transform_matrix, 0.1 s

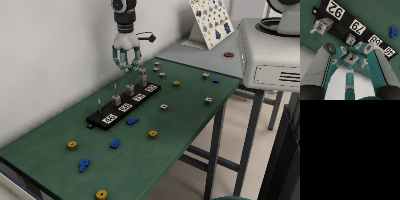R 551 -173 142, 0 0 -100, 65 76 0, 19, tips 0 -18 146, 19 -7 146, 11 15 146, -10 13 145, -16 -4 145. Base. Camera 240 763 599, 20 -83 -53, -97 -22 -2
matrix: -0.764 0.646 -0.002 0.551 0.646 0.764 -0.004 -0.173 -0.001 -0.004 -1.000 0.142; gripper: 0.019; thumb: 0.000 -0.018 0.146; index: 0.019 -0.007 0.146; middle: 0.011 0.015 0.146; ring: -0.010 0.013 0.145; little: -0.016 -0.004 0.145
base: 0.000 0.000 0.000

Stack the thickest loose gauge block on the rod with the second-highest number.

matrix: -0.760 0.650 0.000 0.551 0.650 0.760 0.000 -0.173 0.000 0.001 -1.000 0.137; gripper: 0.004; thumb: 0.000 -0.003 0.137; index: -0.002 -0.001 0.133; middle: 0.000 -0.002 0.133; ring: 0.005 0.007 0.138; little: 0.001 -0.010 0.137
